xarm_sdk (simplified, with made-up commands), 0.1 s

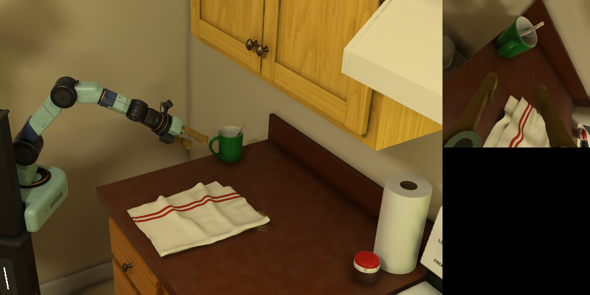R 255 -455 1031, 49 -62 -61, -35 -78 52, 61. Camera -1363 -935 1962, 85 21 -49, 25 -97 2
arm.set_servo_cartesian([254.9, -455.2, 1031.2, 139.9, -36.7, 2.8])
arm.set_gripper_position(521)

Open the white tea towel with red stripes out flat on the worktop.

arm.set_servo_cartesian([230.0, -459.9, 1022.5, 135.0, -24.0, 15.4])
arm.set_gripper_position(564)
